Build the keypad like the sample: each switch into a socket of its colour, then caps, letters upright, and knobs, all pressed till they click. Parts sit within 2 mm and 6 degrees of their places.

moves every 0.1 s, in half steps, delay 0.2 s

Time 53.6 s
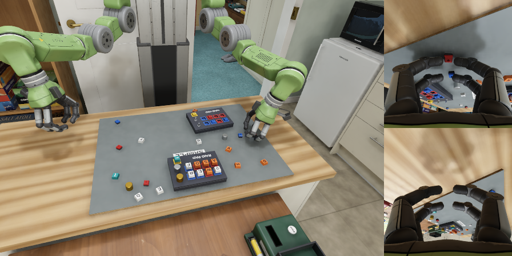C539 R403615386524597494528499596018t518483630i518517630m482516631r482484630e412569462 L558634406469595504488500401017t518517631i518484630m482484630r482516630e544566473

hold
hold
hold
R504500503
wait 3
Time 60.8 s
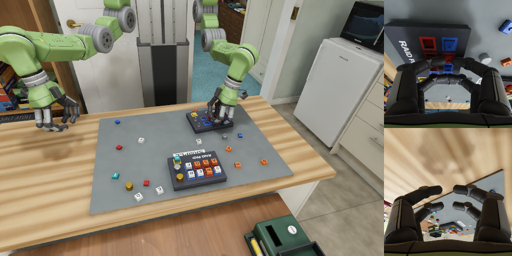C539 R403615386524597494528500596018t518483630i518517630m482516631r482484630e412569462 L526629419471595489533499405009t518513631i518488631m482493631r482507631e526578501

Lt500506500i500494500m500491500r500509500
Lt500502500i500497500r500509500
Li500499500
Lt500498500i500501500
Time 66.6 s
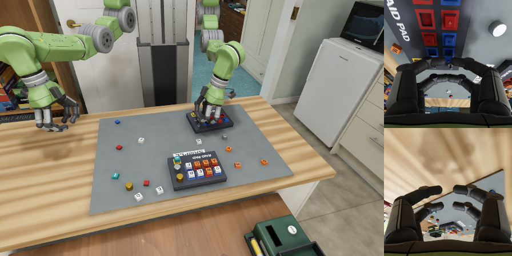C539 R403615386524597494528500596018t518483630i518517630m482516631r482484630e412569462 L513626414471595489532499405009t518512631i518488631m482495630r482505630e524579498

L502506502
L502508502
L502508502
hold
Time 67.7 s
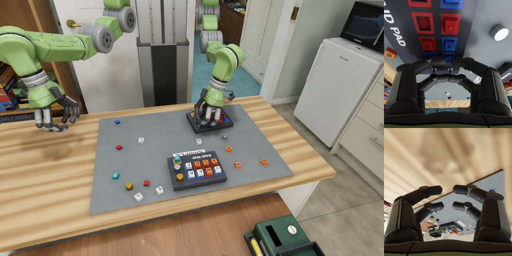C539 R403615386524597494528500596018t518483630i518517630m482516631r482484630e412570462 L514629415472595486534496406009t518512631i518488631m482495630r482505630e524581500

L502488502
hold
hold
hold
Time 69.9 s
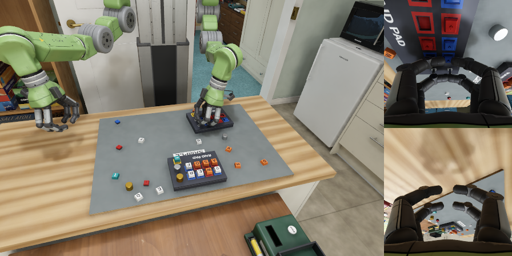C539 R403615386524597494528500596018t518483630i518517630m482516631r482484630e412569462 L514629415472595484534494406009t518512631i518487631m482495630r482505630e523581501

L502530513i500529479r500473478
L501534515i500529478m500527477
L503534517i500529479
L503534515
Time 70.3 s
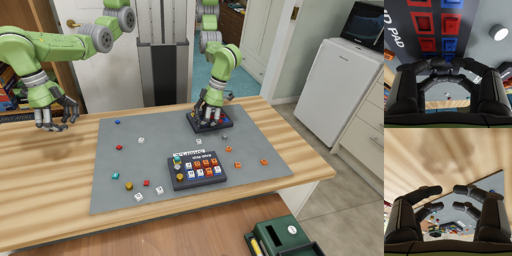C539 R402615386524597493528500596018t518483630i518517630m482516631r482484630e412569462 L513630415473595482534492406009t518513630i518488629m482495630r482505630e523582502

hold
L502524509
L502512502
L500504498
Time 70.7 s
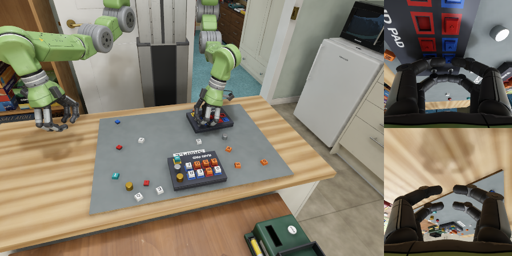C539 R403615386524597493528500596018t518483630i518517630m482516631r482484630e412570462 L514630415473595483534492406009t518513630i518488629m482495630r482505630e523582502

L501498496
hold
hold
hold
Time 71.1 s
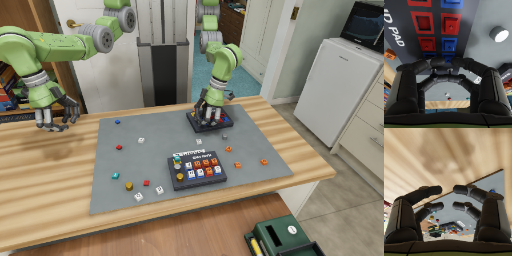C539 R403615386524597494528500596018t518483630i518517630m482516631r482484630e412570462 L514629415473595484535494406008t518511631i518487631m482495630r482505630e523581501

R507500507500512500500 Lt500489493i500517490m500516490r500485490
R516502513500528500500 Lt500500499i500501500m500501500r500499500
R526504521498548500500 L498500498t500501500i500499500m500499500r500501500
R533506527498564498500 L498496498t500502500r500501500
R538508534498574498500 L500482500t500503500i500498500m500499499r500501499
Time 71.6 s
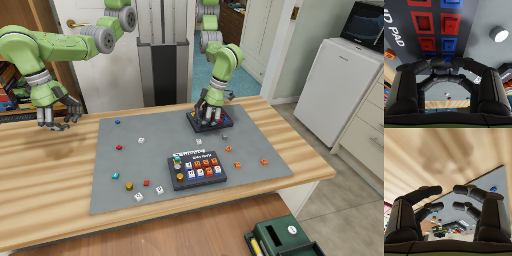C539 R405615388522597490542500591018t518483630i518517630m482516631r482484630e415574467 L514629415472595484535494406009t518511631i518487631m482494631r482506631e523581501

R537508538498580498500 L507468503t500504500i500498500m500498499r500502499
R537512542498582498500 L539458512500494500500t500505500i500494500m500491500r500509500
R537512542496582497500 L573456520502488498500t500503500i500497500m500491500
R538512544496584499500 L605462525504482499500t500501500i500499500
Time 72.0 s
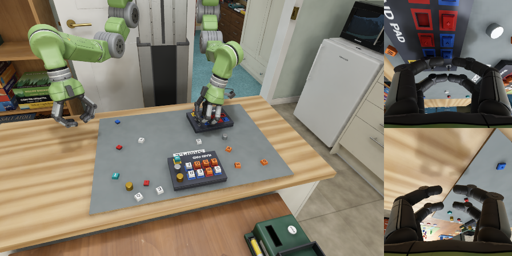C539 R412617394514596478584500555018t518483630i518517630m482516631r482484630e421583481 L515625415472595484535494406015t518515631i518484631m482492630r482508630e524579501

R536514544498584500500 L621474528504480499500i500502500
R534518543498580500500 L628482531505480497500t500499500
R532520543498576500500 L628486531505480497500r500501500
R530522543498570500500 L624490530507480497500
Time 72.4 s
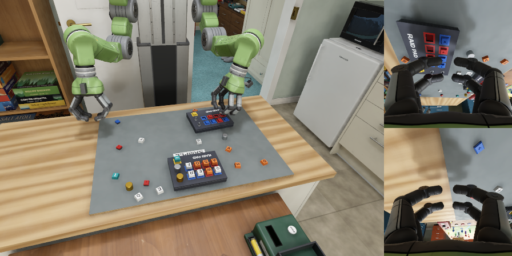C539 R420620403498596471600501496018t518483630i518517630m482516631r482484630e425589494 L538618420475595482547496412019t518517631i518482631m482484631r482516631e528576501

R527524538498564500500 L619492529507480497500
R522526533498554500500 L609494527505480497500
R519528528498544500500 L597494523503482496500
R512532521500530500500 L582496520503486496500
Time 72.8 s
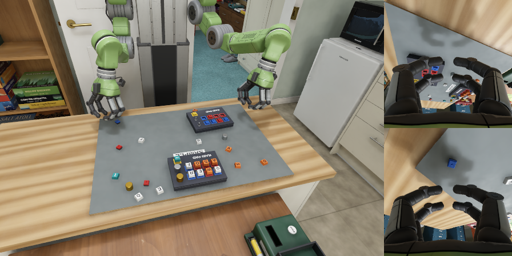C539 R426626413483595475583500445018t518483630i518517630m482516631r482484630e424591501 L567616427479596482561499421017t518516631i518483631m482483631r482517631e536573499

R506532511500518500500 L568496517505490497500
R503524507 L552498514502492498500e524486490
R499514504 L539498510502494498500e517488495
R498506502 L523498509500496498500e511494496
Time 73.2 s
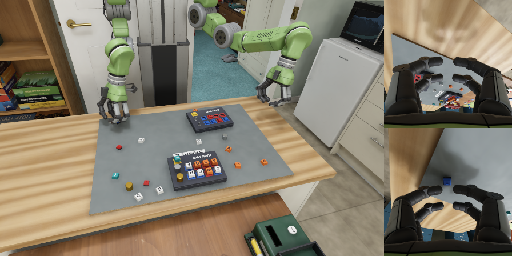C539 R428632415478595477574501432018t518483630i518517630m482516631r482484630e424593502 L581615430481597483567500426017t518516631i518483631m482483631r482517631e543570496

L513496507500496498500
hold
hold
hold
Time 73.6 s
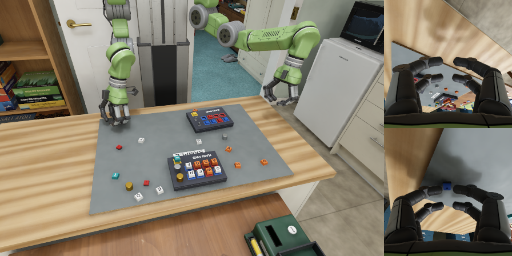C539 R428633416479595477574500433018t518483630i518517630m482516631r482484630e424593502 L587615431482597483569500428017t518516631i518483631m482483631r482517631e544569496

hold
hold
R498500502
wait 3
R498500502t500506500i500495500m500495500r500505500
R496500501500502498500
Ri500495500m500495500r500505500
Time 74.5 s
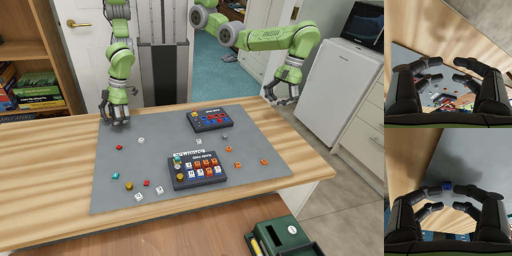C539 R428634416479595477574500433017t518483630i518517630m482516631r482484630e424593502 L586615431483597483569500428017t518516631i518483631m482483631r482517631e544569496

Rt500503500i500495500m500495500r500505500
Rt500498500i500500499m500495500r500505500
Rm500495500r500505500
Ri500500499m500495500r500505500
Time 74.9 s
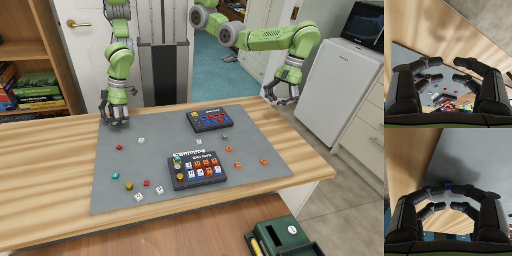C539 R428633416479595478573500432009t518488631i518513631m482510631r482490631e424593502 L586615431483597483569500428017t518516631i518483631m482483631r482517631e544569496

Rt500503499i500496499m500498498r500502498
Rt500507497i500491496m500493495r500507495
R500496502t500505500i500496500m500497499r500503499
R500488502t500503498i500496498m500495498r500505498
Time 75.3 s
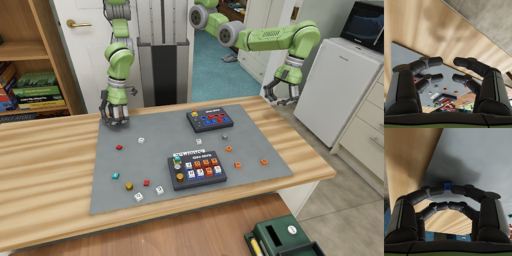C539 R428634415479595478573500432009t518487631i518512630m482506631r482493630e424593502 L586615431483597483569500428017t518516631i518483631m482483631r482517631e544569496

R506478503t500506496i500490494m500491495r500509495
R532472504500506500500t500509493i500486490m500486491r500513491
R562470506500512500500t500509494i500486491
R592472508500516500500t501510494i500485491r500514492
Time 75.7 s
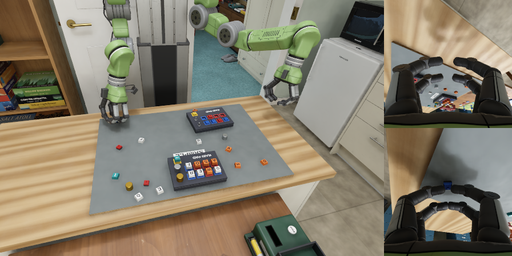C539 R429630416479595478573500432009t518488631i518512631m482506630r482494630e424592501 L586615431483597483569500428017t518516631i518483631m482483631r482517631e544569496

R614476510500520500500 L500500500
R626480510500522500500
R630484511500522500500
R630488511500522498500
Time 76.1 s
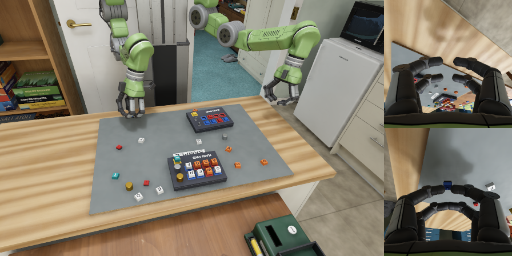C539 R450625417476595480563500423009t519488631i518512631m482505630r482495630e430589491 L586615431483597483569500428017t518516631i518483631m482483631r482517631e544569495

R630490513500522498500
R624492512500522498500
R616494510501520496500
R606498510501518496500
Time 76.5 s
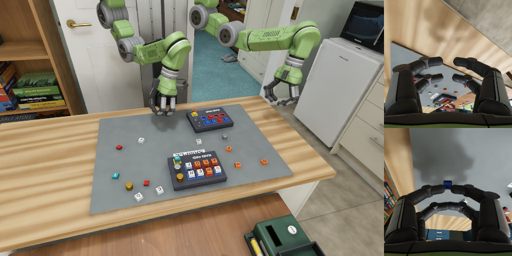C539 R479623420472595485550501413009t519488631i518512631m482505630r482495630e445584480 L587615431483597483569500428017t518516631i518483631m482483631r482517631e544569496

R596500511500516498500
R580502507500514498500
R564504506498510498500
R546508505498508498500
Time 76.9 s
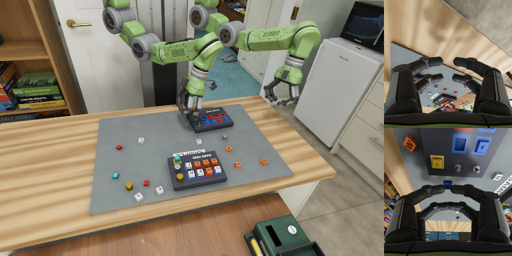C539 R501622422470595489537501407009t519488631i518512631m482505630r482495630e461579473 L587615431483597483569500428017t518516631i518483631m482483631r482517631e544569496

R530512504500506498500
R514512503
R502510500
hold
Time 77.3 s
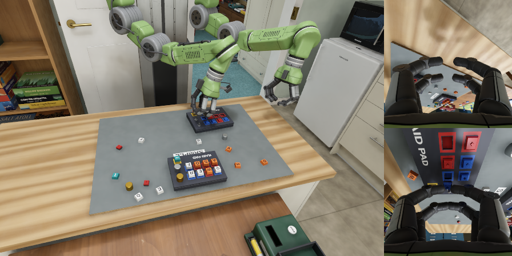C539 R511625423470595490532501405009t519488631i518512631m482505630r482495630e467579471 L587615431483597483569500428017t518516631i518483631m482483631r482517631e544569496

hold
hold
hold
Ri501485492
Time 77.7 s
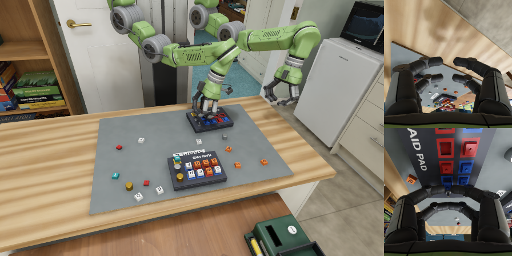C539 R511626423470595490532500405009t519488631i518512631m482505630r482495630e466580471 L587615431483597483569500428017t518516631i518483631m482483631r482517631e544569496

Ri501485492
Rt499510493i501485491
Ri501485491
Ri501485491
Ri501485491
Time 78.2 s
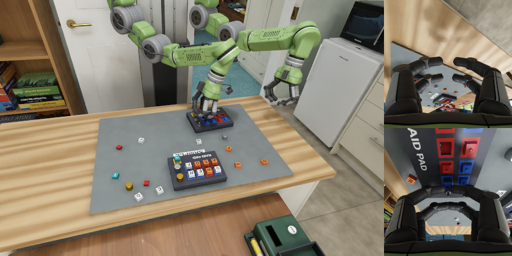C539 R511626423470595490532500405009t518488631i518512631m482505630r482495630e466580471 L587615431483597483569500428017t518516631i518483631m482483631r482517631e544569496

R500500502t500510494i501485491
R500502502499498504500i501485491
R498504502500498510500i501485491
R496506501500498508500i501485491
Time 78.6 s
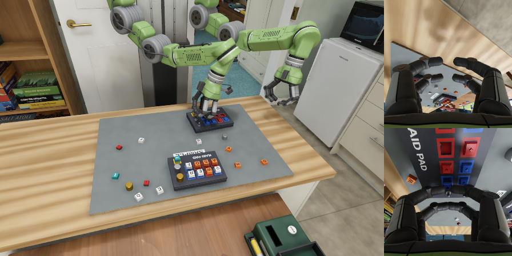C539 R511626423470595490532500405009t518488631i518512631m482505630r482495630e467580471 L587615431483597483569500428017t518516631i518483631m482483631r482517631e544569496

R498506502i501485491
R498508502i501485491
R498506502i501485491e500500500
R496504501i501486492e500498500
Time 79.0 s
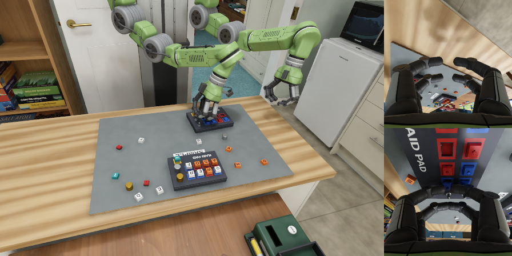C539 R511628423466593490534502406009t518488631i518512631m482505630r482495630e468579471 L587615431483597483569500428017t518516631i518483631m482483631r482517631e544569496

Rt501507496i500492496m500488493r500512493e500500498
Rt501508496i500491495m500487492
Ri500490495r500513492
Rt500506497i500490495m500486491r500514492
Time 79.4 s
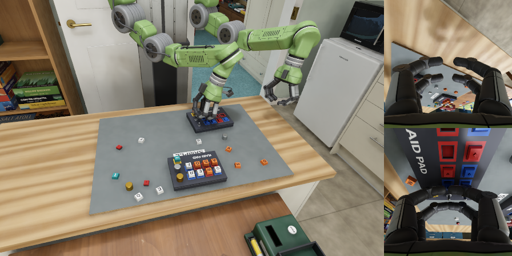C539 R511628423466594490534502406003t518490629i518508629m482505630r482495630e468579471 L587615431483597483569500428017t518516631i518483631m482483631r482517631e544569496

hold
hold
Rt500503499i500495497m500492496r500507496
Rt501500500i500499500m500499500r500501500 L498498502
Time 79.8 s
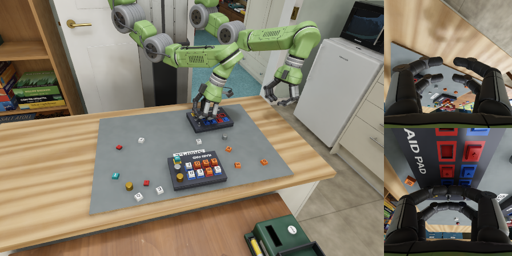C539 R511628423466594490534502406000t519492628i518507628m482505630r482495630e468579471 L587615431483597483569500428017t518516631i518483631m482483631r482517631e544569496

Rt500499500i500501500m500501500r500499500
Rt500498500i500502500m500501499r500499499
Rt500497500i500503500m500502499r500498499
Rt500496501i500504501m500502499r500498499
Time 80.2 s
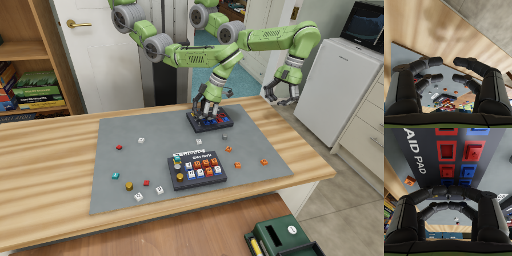C539 R511628423466594490534502406001t519491628i518508628m482507631r482493631e468579471 L587615431483597483569500428017t518516631i518483631m482483631r482517631e544569496

Rt500494501i500505501m500503500r500497500
Ri500506501
Rt500495502i500505501
Rt500499501i500504502
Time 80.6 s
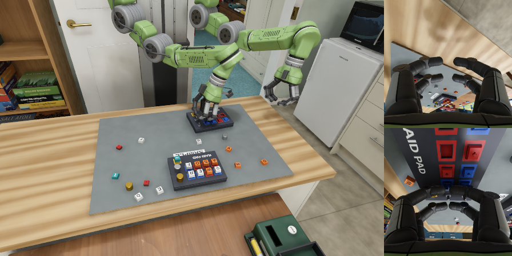C539 R511628423466593490534502406010t519486628i518512627m482510631r482490630e468579471 L587615431483597483569500428017t518516631i518483631m482483631r482517631e544569496

Rt500502501m500502500r500498500
Rt500503500i500502502
R498498502
R498494502498500500500
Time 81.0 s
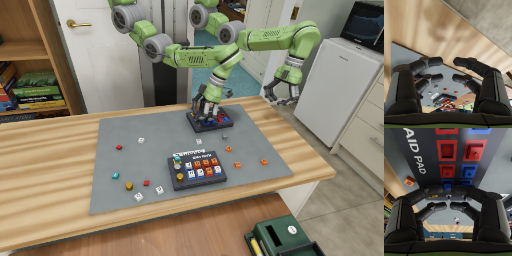C539 R511629423466593490534502406011t519486629i518514628m482511631r482489630e468579471 L587615431483597483569500428017t518516631i518483631m482483631r482517631e544569496

R498490502
R500488502498500500500i500499501m500502500r500498500
R500492502498498500500t500499501
Rm500502500r500498500
